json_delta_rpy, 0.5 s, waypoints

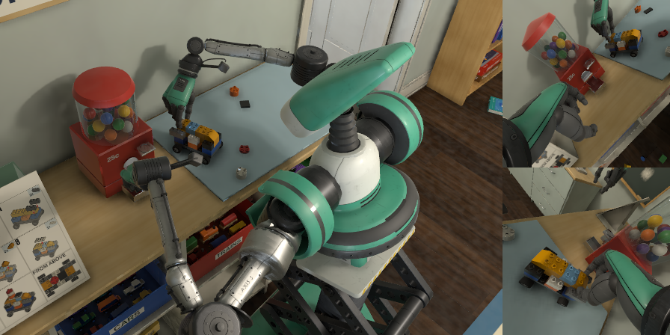R 593 34 104, -1 0 -100, -28 96 0, 15, tips 15 27 124, 15 68 125, 7 45 63, -10 42 56, -22 41 51. L 394 334 178, 0 -1 -100, -93 38 0, 29, tips 15 -17 124, 15 -77 125, 6 -44 74, -10 -41 66, -22 -39 60. Base. Camera -280 829 1140, 42 -55 -72, -75 -66 6

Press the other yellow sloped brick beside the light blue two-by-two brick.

{"right": {"position": {"x": 0.2, "y": -0.8, "z": -11.6}, "grip": 0.00, "thumb": {"thumb_x": 1.2, "thumb_y": 18.0, "thumb_z": -5.6}, "index": {"index_x": 2.8, "index_y": -18.4, "index_z": -5.2}, "middle": {"middle_x": 0.0, "middle_y": 0.1, "middle_z": 0.1}, "ring": {"ring_x": -0.1, "ring_y": 0.2, "ring_z": -0.1}, "little": {"little_x": 0.4, "little_y": 0.0, "little_z": -0.1}}, "left": {"position": {"x": -0.1, "y": -0.2, "z": 0.1}, "thumb": {"thumb_x": 0.1, "thumb_y": -0.1, "thumb_z": 0.0}, "index": {"index_x": 0.0, "index_y": 0.7, "index_z": 0.0}, "middle": {"middle_x": 0.5, "middle_y": 0.6, "middle_z": 0.5}, "ring": {"ring_x": 0.0, "ring_y": 0.0, "ring_z": 0.1}, "little": {"little_x": 0.6, "little_y": -0.3, "little_z": -0.4}}, "base": {"forward": -0.1, "left": -0.1, "turn_left": 0.0}}
